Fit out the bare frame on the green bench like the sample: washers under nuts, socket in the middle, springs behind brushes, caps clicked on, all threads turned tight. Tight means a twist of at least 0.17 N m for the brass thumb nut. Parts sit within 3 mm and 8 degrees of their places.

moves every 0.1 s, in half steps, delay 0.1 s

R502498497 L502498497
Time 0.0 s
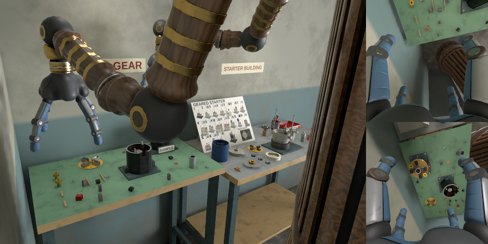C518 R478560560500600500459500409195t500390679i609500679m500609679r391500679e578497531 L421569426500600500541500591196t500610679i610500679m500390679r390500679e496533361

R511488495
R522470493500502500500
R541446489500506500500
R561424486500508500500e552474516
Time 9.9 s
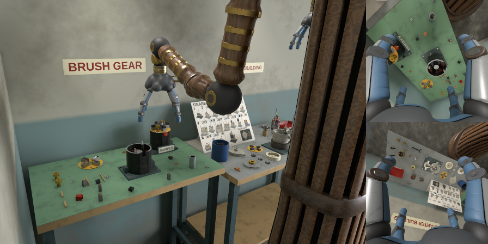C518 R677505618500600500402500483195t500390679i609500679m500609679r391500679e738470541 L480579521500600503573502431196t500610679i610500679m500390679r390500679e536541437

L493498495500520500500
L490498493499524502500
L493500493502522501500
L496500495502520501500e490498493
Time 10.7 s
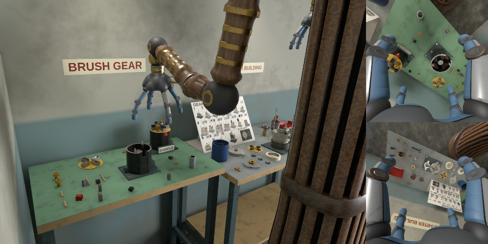C518 R677505618500600500402500483195t500390679i609500679m500609679r391500679e738470541 L478579520501600504547503412196t500610679i610500679m500390679r390500679e533541436

L495502489500518500500e490500493
L497502491500518500500e492498494
L497502491500516500500e492498494
L497502491500516500500e492500494
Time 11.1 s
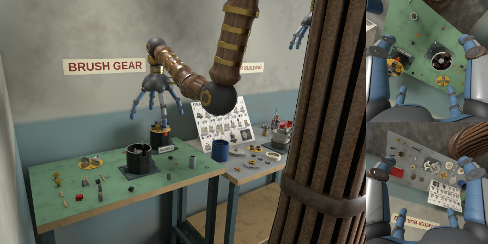C518 R677505618500600500402500483195t500390679i609500679m500609679r391500679e738470541 L477579519501600503535503406196t500610679i610500679m500390679r390500679e532541434

L497502491500514500500e492500494
L498500492500512500500e492500494
L498502492500512500500
L498502492500512500500
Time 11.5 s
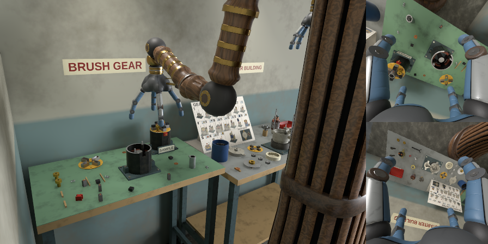C518 R677505618500600500402500483195t500390679i609500679m500609679r391500679e738470541 L477579518501600503524503403196t500610679i610500679m500390679r390500679e531541433

L498502492498510499500
L500502493498508499500e489498495
L500502493500506500500e490498493
L500500493500504500500
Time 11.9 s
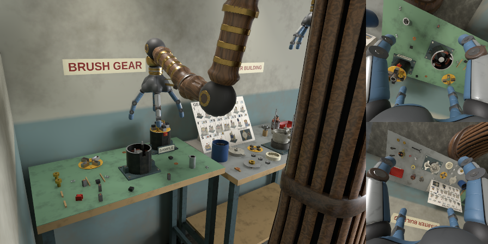C518 R677505618500600500402500483195t500390679i609500679m500609679r391500679e738470541 L477580517502600502517502402196t500610679i610500679m500390679r390500679e530541432

hold
L501500496500502500500
hold
L499500497
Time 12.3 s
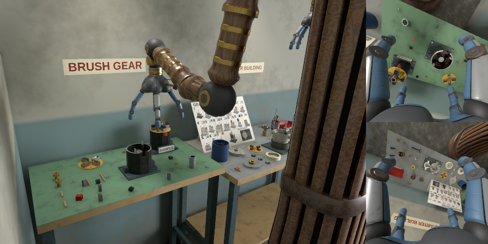C518 R677505618500600500402500483195t500390679i609500679m500609679r391500679e738470541 L477580516501600502515502401196t500610679i610500679m500390679r390500679e530541432

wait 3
L499498497
L496496499502502501500
L490494500503506502500
L484490501505508503500e477496491
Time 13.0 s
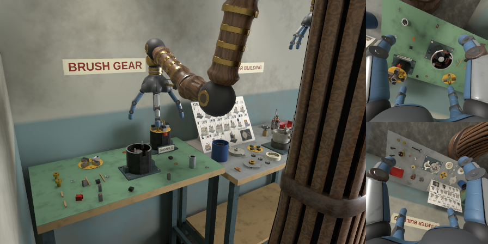C518 R677505618500600500402500483195t500390679i609500679m500609679r391500679e738470541 L476580516501600502515502401196t500610679i610500679m500390679r390500679e530541432

L478486504504510505500
L472484502504514505500
L472484505505518506500e457492485
L468482505507520507500e450490478
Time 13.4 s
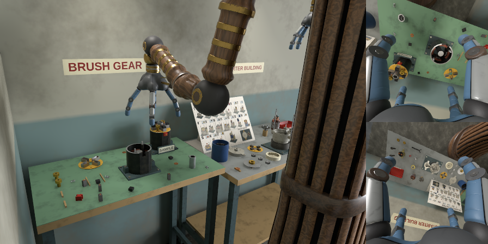C518 R677505618500600500402500483195t500390679i609500679m500609679r391500679e738470541 L472577518498600505507505400196t500610679i610500679m500390679r390500679e524540430

L466480501507520507500e448486474
L465480498504522508500e446484473
L466482494504526508500e444482469
L468486490504528508500e441478462
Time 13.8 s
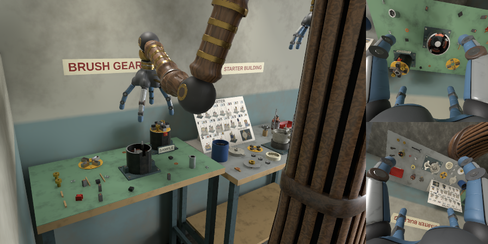C518 R677505618500600500402500483195t500390679i609500679m500609679r391500679e738470541 L464574519493599509490508401196t500610679i610500679m500390679r390500679e513537424

L471488482503526507500e442474458
L473492476501528506500e443472456
L474496470499528504500e443470452
L479500464498528503500e446466448
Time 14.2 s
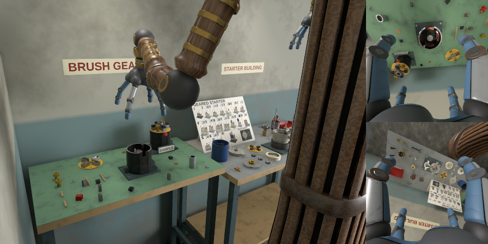C518 R677505618500600500402500483195t500390679i609500679m500609679r391500679e738470541 L458571517490599512469509405196t500610679i610500679m500390679r390500679e501532415

L483504457496526502500e451464447
L488510450494526501500e457464446
L490512447494524498500e460462446
L492514444492522497500e463462448
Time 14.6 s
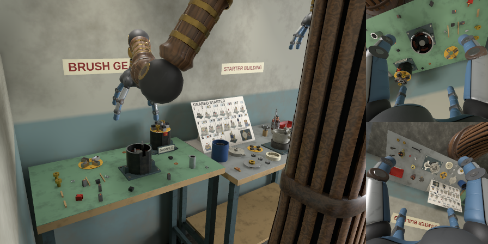C518 R677505618500600500402500483195t500390679i609500679m500609679r391500679e738471541 L454572508490599511450505413196t500610679i610500679m500390679r390500679e491524403

L496516439492522497500e467462449
L498518438493520495500e475464449
L502516441493516493500e478464454
L503516442493514493500e481466460
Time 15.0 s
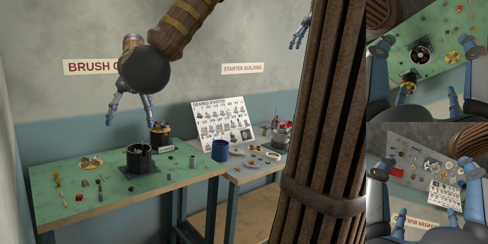C518 R677505618500600500402500483195t500390679i609500679m500609679r391500679e738471541 L453576496493599507436501423196t500610679i610500679m500390679r390500679e484516390

L504516445492512494500e484470463
L506514453493510495500e488476468
L505510460496508495500e491478474
L504506466496506495500e494482481
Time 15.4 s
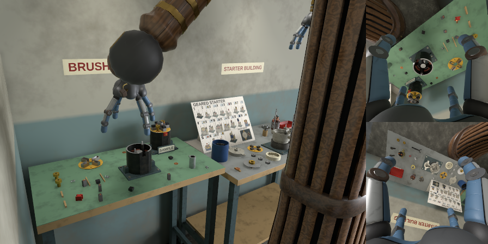C518 R677505618500600500402500483195t500390679i609500679m500609679r391500679e738471541 L454580484497600502429500429196t500610679i610500679m500390679r390500679e481510381

L503504475497504498500e496488488
L502504487498502499500e496494495
L502502494
hold
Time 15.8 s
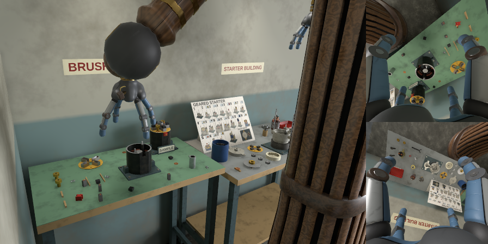C518 R677505618500600500402500483195t500390679i609500679m500609679r391500679e738470541 L455581479499600500427500432196t500610679i610500679m500390679r390500679e480507378

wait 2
L499498497
hold
R501500496
R501504496e499506502 Le496506502
R499508497e499510504
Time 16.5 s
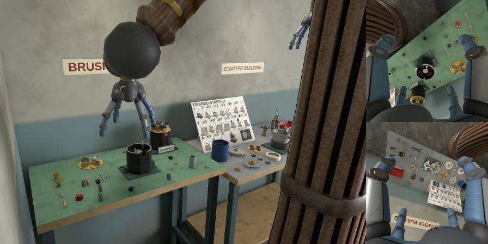C518 R677505618500600500402500483195t500390679i609500679m500609679r391500679e738471541 L455581479499600500427500432196t500610679i610500679m500390679r390500679e480507378

R499510497e498516503
R499512497e499516502 Le496512502
R499518497e499516502 L499498497e494514501
R501520496e501520503 Le493516500
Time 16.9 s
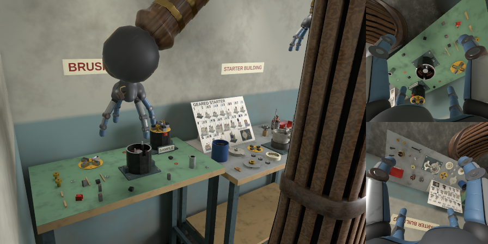C518 R677508618500600500402500483195t500390679i609500679m500609679r391500679e738474541 L455581479499600500427500432196t500610679i610500679m500390679r390500679e480509377

R501522496e499524502 Le492518502
R499524497e499526502 Le492522502
R499526497e498528503 Le492524502
R499530497e499532502 L499498497e492524502
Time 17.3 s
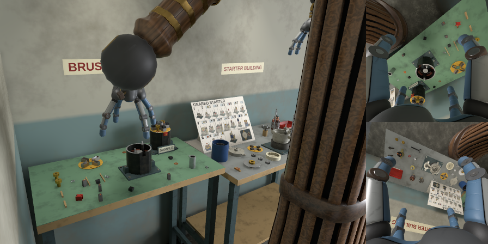C518 R677513618500600500402500483195t500390679i609500679m500609679r391500679e738479541 L455581479499600500427500432196t500610679i610500679m500390679r390500679e478513377

R501532496e499534502 Le489526502
R501534496e499536502 Le489528502
R499536497e498538503 Le488530504
R499536497e498538503 Le488530504
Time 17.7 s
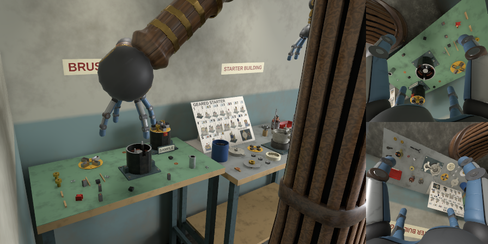C518 R677521618500600500402500483195t500390679i609500679m500609679r391500679e738486541 L455581479499600500427500432196t500610679i610500679m500390679r390500679e477519377

R499538497e499540502 Le488530504
R501540498e499540502 Le487528505
R502542497e499542502 Le485528504
R501544496e500544500 Le485530504
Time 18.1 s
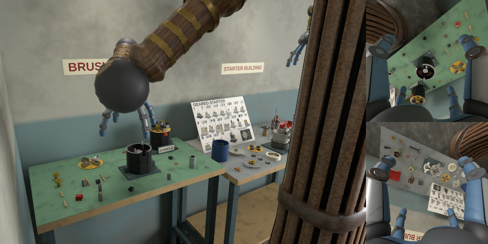C518 R677530618500600500402500483195t500390679i609500679m500609679r391500679e738495541 L455581479499600500427500432196t500610679i610500679m500390679r390500679e474525377

R499544497e499544502 Le485532507
R499544497e499544502 Le485532507
R499544497e499544502 Le485530507
R501540496e499542502 Le484528509
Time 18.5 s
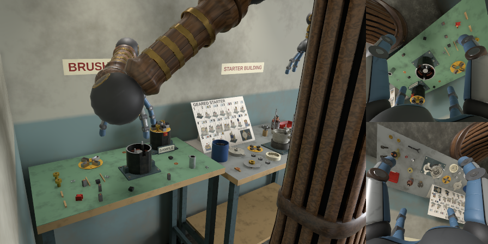C518 R677540618500600500402500483195t500390679i609500679m500609679r391500679e738505541 L455581479499600500427500432196t500610679i610500679m500390679r390500679e471532378

R501538496e499540502 Le484528509
R499538497e499540502 Le484528509
R501538498e498540503 Le484528509
R501538498e499540502 Le484526509
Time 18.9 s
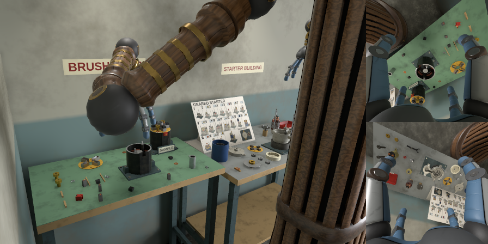C518 R677549618500600500402500483195t500390679i609500679m500609679r391500679e738514541 L455581479499600500427500432196t500610679i610500679m500390679r390500679e468538379

R499536497e499538502 Le484526509
R501536496e501538503 Le484524509
R501538496e499540502 Le482524509
R499538497e501540503 Le482526509
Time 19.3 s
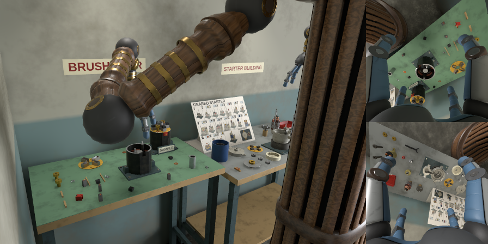C518 R677558618500600500402500483195t500390679i609500679m500609679r391500679e738522541 L455581479499600500427500432196t500610679i610500679m500390679r390500679e465544381

R499536497e499540504 Le482526512
R501534498e499538504 Le483524510
R501532498e499536504 Le482520509
R499530497e499536504 Le480516508
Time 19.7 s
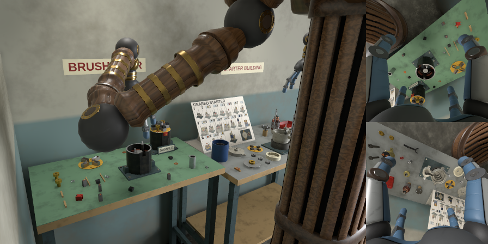C518 R677566618500600500402500483195t500390679i609500679m500609679r391500679e738531541 L455581479499600500427500432196t500610679i610500679m500390679r390500679e462549382

R499528497e499532504 L499502497e479508505
R499526497e501528503 Le482504502
R501524498e499524502 Le486502503
R501520498e499522502 Le488502504
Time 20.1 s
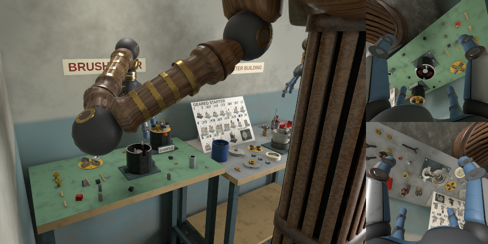C518 R677573618500600500402500483195t500390679i609500679m500609679r391500679e738538541 L455581479499600500427500432196t500610679i610500679m500390679r390500679e458552383

R501518498e499518502 Le489502502
R499516497e499516502 Le491504503
R499512497e499512502
R499508497e499510502
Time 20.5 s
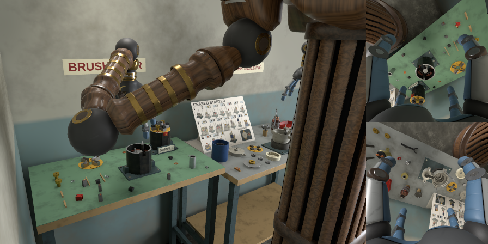C518 R677577618500600500402500483195t500390679i609500679m500609679r391500679e738542541 L455581479499600500427500432196t500610679i610500679m500390679r390500679e455552383

R502504497e499508502
R502502497
R499500497
hold
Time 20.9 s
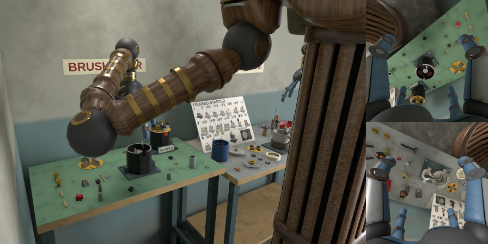C518 R677578618500600500402500483195t500390679i609500679m500609679r391500679e738544541 L455581479499600500427500432196t500610679i610500679m500390679r390500679e455553384

hold
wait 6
L511498515t500494500i494500500m500506500r506500500e483474508
L522496532t500489500i489500500m500511500r511500500e466448518
L529500542t500489500i488500500m500512500r512500500e459436528
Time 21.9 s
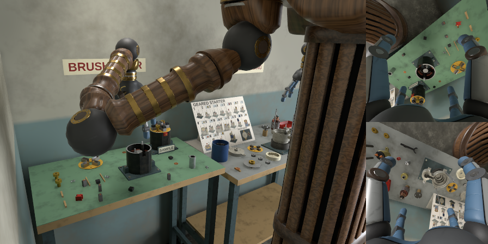C518 R677578618500600500402500483195t500390679i609500679m500609679r391500679e738544541 L455581480499600500427500432196t500608679i608500679m500392679r392500679e454551384

L532508549t500491500i489500500m500511500r511500500e459430532
L534514550t500494500i489500500m500511500r511500500e461426536
L534518550t500495500i489500500m500511500r511500500e463426543
L532520549501502498500t500495500i489500500m500511500r511500500e467432548
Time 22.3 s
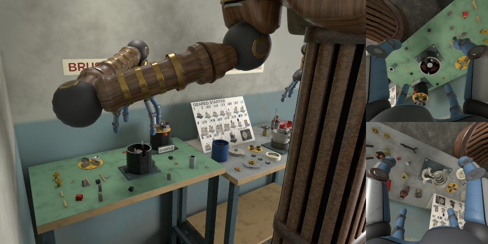C518 R677579618500600500402500483195t500390679i609500679m500609679r391500679e738544541 L462582491499600500427499432169t500595679i593500679m500407679r407500679e445535391

L532522549t500493500i489500500m500511500r511500500e474454555
L532522549t500492500i489500500m500511500r511500500e483490556
L531524548t500491500i489500500m500511500r511500500
L531526548t500491500i488500500m500511500r512500500
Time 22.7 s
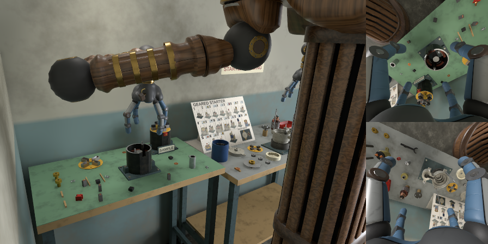C518 R677579618500600500402500483195t500390679i609500679m500609679r391500679e738544541 L469587502499600499427499432148t500587679i580500679m500420679r420500679e439526403

L532528546t500491500i488500500m500512500r512500500
L530530545t500491500i488500500m500512500r512500500
L528530544t500491500i488500500m500512500r512500500
L528532544t500491500i488500500m500512500r512500500
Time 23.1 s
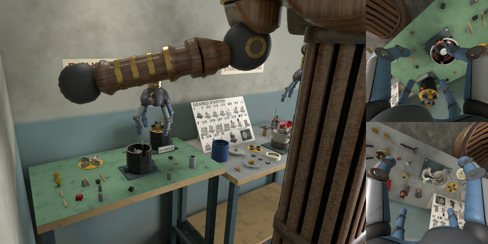C518 R677579618500600500402500483195t500390679i609500679m500609679r391500679e738544541 L476594513500600499427499432123t500576679i566500679m500433679r434500679e438530417

L528534544t500489500i488500500m500512500r512500500
L529534542503502499500t500488500i487500500m500513500r513500500e506518552
L528536541t500488500i487500500m500513500r513500500
L527538538t500487500i487500500m500513500r513500500
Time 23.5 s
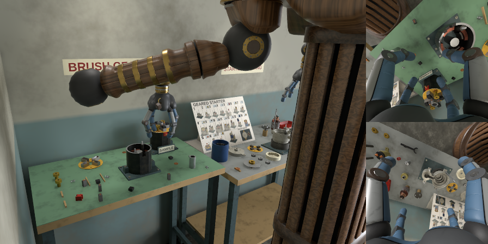C518 R677579618500600500402500483195t500390679i609500679m500609679r391500679e738544541 L482601523500600500426500433096t500563679i552500679m500448679r448500679e439535429

L525540539t500487500i487500500m500513500r513500500
L524544536500500500500t500487500i487500500m500513500r513500500
L522548532t500487500i487500500m500513500r513500500
L520550528t500487499i487500499m500513499r513500499
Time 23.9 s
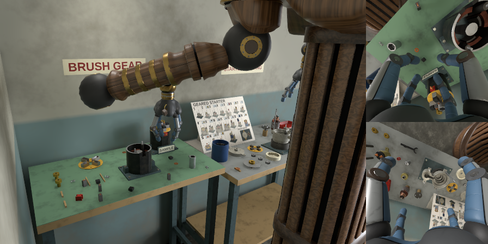C518 R677579618500600500402500483195t500390679i609500679m500609679r391500679e738544541 L488610532500600499426500433065t500547679i537500679m500463679r463500679e442540439

L516552523t500487499i493500499m500507499r507500499
L511550512t500487499i494500499m500506499r506500499e511520515
L502542504t500489500m500503500r503500500
L500528500t500496498i489500496m500511496r510500496
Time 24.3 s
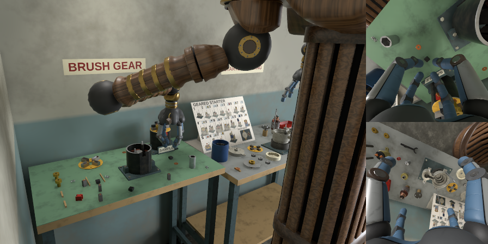C518 R677579618500600500402500483195t500390679i609500679m500609679r391500679e738544541 L492622537500600499426499433038t500531678i526500679m500474679r474500679e445546445

L499514497t500500501i499500500m500501500r501500500
L499504497t500499500i498500499m500502499r502500499
Lt500490497i490500495m500510495r510500495
Lt500499500i503500501m500498501r498500501
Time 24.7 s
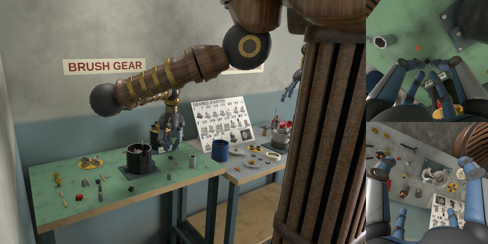C518 R677579618500600500402500483195t500390679i609500679m500609679r391500679e738544541 L492626538500600500426500433029t500527679i521500677m500479678r479500678e446548445

Lt500499500i499500500m500502500r501500500
L499502497t500503503i508500504m500492504r492500504
L499514497500502500500t500501501
L499528497501504498500
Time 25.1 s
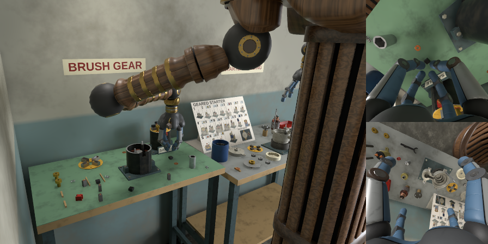C518 R677579618500600500402500483195t500390679i609500679m500609679r391500679e738544541 L492626538500600500426500433023t500523678i520500677m500480677r480500677e446548445

L499542497503506499500
L498550496502506501500
L499542497500504500500
L501528498t500498500i497500500m500503500r503500500
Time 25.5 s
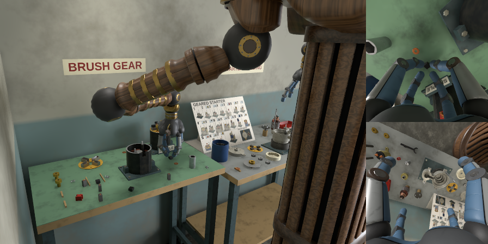C518 R677579618500600500402500483195t500390679i609500679m500609679r391500679e738544541 L492635538500600500423500436028t500524679i523500679m500476679r476500679e447552444

L501514498t500495500i495500500m500505500r505500500
Lm500505500r505500500
Lt500495500i495500500m500505500r505500500
Lt500495500i495500500m500505500r505500500
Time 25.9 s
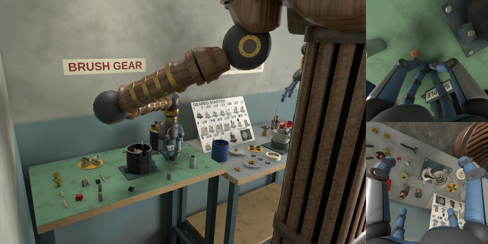C518 R677579618500600500402500483195t500390679i609500679m500609679r391500679e738544541 L492639538500600500423500436020t500520679i520500679m500480679r480500679e448554444

R499498497 Li495500500m500506500r505500500
Lt500501500i497500500m500503500r501500500
Lt500497498i495500497m500505497r505500497
Lt500494496i491500494m500509494r510500494
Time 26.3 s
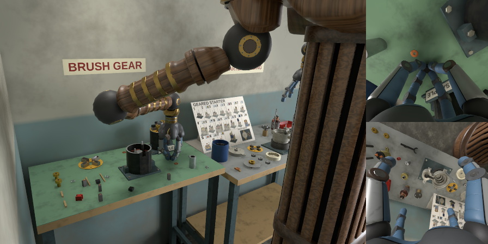C518 R677579618500600500402500483195t500390679i609500679m500609679r391500679e738544541 L492639538500600500423500436015t500517679i517500680m500483680r483500680e448553444

Lt500493496
Lt500494497
hold
hold
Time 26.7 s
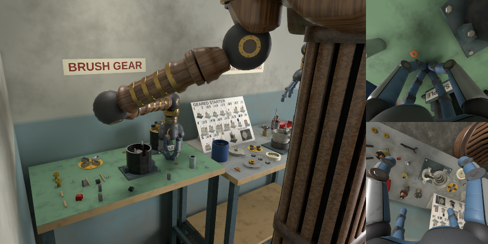C518 R677579618500600500402500483195t500390679i609500679m500609679r391500679e738544541 L492639538500600500423500436013t500516678i516500679m500484679r484500679e448554444

hold
hold
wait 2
L501490498
L501482496500502500500
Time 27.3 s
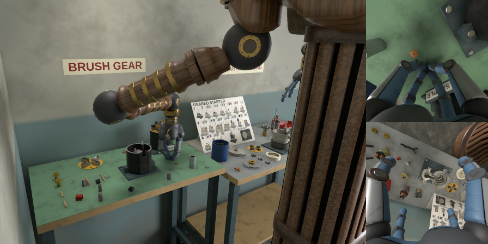C518 R677579618500600500402500483195t500390679i609500679m500609679r391500679e738544541 L492639538500600500423500436013t500517678i516500679m500484679r484500679e448554444

L502472482500508500500
L508468464500516500500e483474479
L513470439500532500500e478468461
L516478416500544500500e477464445
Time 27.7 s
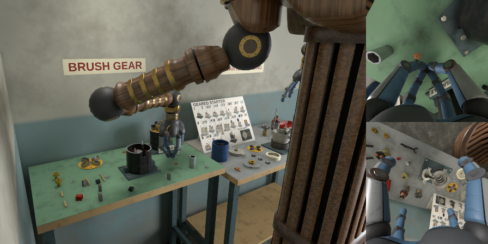C518 R677579618500600500402500483195t500390679i609500679m500609679r391500679e738544541 L493633533500600500417500444013t500517678i516500679m500484679r484500679e446550442

L517488405500550500500
L519500404500552500500
L516518424498538499500
L509532448498522499500
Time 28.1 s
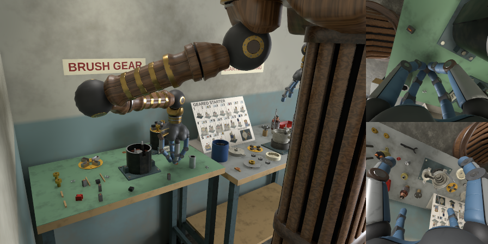C518 R677579618500600500402500483195t500390679i609500679m500609679r391500679e738544541 L497632513499600501403500477013t500517678i516500679m500484679r484500679e442543428

L504532473498510499500
L501524491
L501516498
L499510497
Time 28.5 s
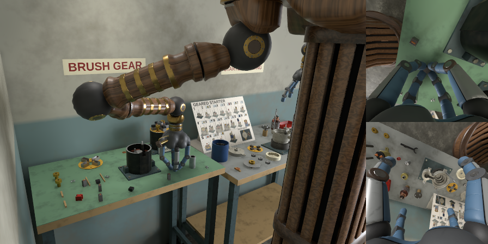C518 R677579618500600500402500483195t500390679i609500679m500609679r391500679e738544541 L498638509500600500401500484013t500517678i516500679m500484679r484500679e442544423

L499504497
hold
hold
Lt500497499i496500498m500504498r504500498
Lt500501500i499500500m500501500r501500500
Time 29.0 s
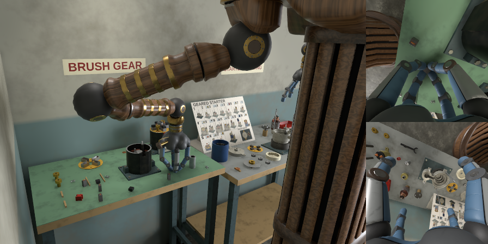C518 R677579618500600500402500483195t500390679i609500679m500609679r391500679e738544541 L498639509500600500401500484013t500517678i516500679m500484679r484500679e442544424

Li501500500m500499500r499500500
Lt500502500i502500500m500498500r498500500
Lt500502499i502500499m500498499r498500499
Lt500503500i503500500m500497500r497500500
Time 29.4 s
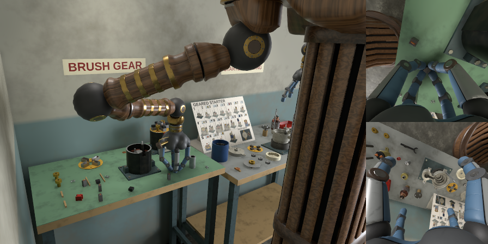C518 R677579618500600500402500483195t500390679i609500679m500609679r391500679e738544541 L498639509500600500401500484017t500519679i518500679m500482679r482500679e442544424

Lt500504500i505500500m500494500r495500500
Lr495500500
Lt500503500
Li502500500
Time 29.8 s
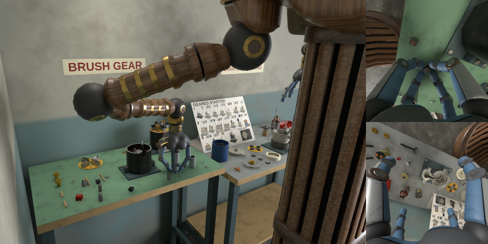C518 R677579618500600500402500483195t500390679i609500679m500609679r391500679e738544541 L498639509500600500401500484026t500523679i522500679m500477679r478500679e442544424

hold
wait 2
L499480497
L497456501
L489430509
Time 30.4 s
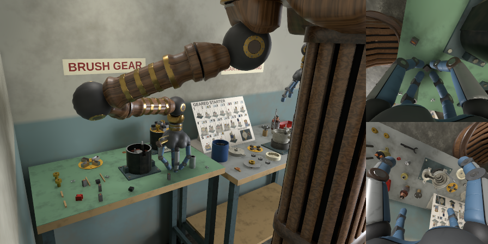C518 R677579618500600500402500483195t500390679i609500679m500609679r391500679e738544541 L498636509500600500401500484028t500524679i524500679m500476679r476500679e442544423

L475414522
L452420545
L432438567
L420456581e492462548
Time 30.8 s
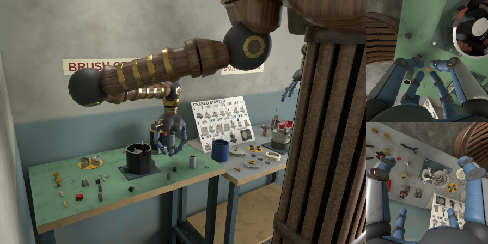C518 R677579618500600500402500483195t500390679i609500679m500609679r391500679e738544541 L490620516500600500401500484028t500524679i524500679m500476679r476500679e439535426

L415470585e494466552
L415480585
L415486585503502502500
L415490582510512507500
